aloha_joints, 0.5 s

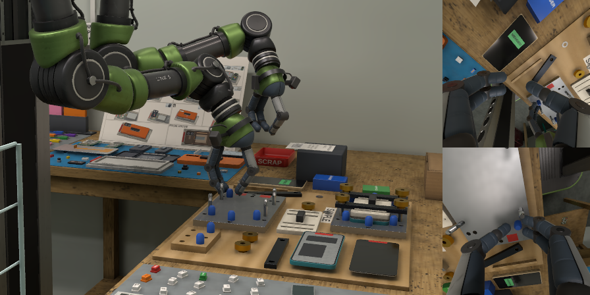R joints -66 8 85 -39 -82 -104, 328 166 42, 0 0 -100, -99 15 0, 18, tips 0 -18 145, 12 17 147, -12 17 147. L joints 36 -12 121 41 -100 108, 366 341 129, 0 0 -100, 68 -73 0, 28, tips 0 23 129, 12 -22 130, -12 -22 130. Torso joints 731. Base. Camera 669 -1224 411, -25 95 -20, 97 26 3
[0.628, -0.217, 2.120, 0.708, -1.748, 1.878, 0.22, 0.000, 0.023, 0.129, 0.012, -0.022, 0.130, -0.012, -0.022, 0.130, -1.151, 0.143, 1.482, -0.677, -1.439, -1.818, 0.14, 0.000, -0.018, 0.145, 0.012, 0.017, 0.147, -0.012, 0.017, 0.147, 0.731, 0.000, 0.000, 0.000]

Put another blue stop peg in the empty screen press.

[0.628, -0.217, 2.121, 0.708, -1.748, 1.879, 0.23, 0.000, 0.023, 0.129, 0.012, -0.023, 0.131, -0.012, -0.023, 0.131, -1.130, 0.100, 1.644, -0.666, -1.519, -1.910, 0.15, 0.000, -0.018, 0.145, 0.012, 0.018, 0.147, -0.012, 0.017, 0.147, 0.731, 0.000, 0.000, 0.000]
